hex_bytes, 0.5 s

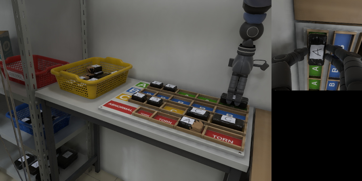R 422 343 790, 2 100 3, -49 3 -87, 48, tips 0 -36 176, 15 34 178, -15 34 178. Base. Camera 398, 2 39 92, 100 -5 0

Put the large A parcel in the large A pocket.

7F98048AF800800800AC2800789819800864814800866812800800800
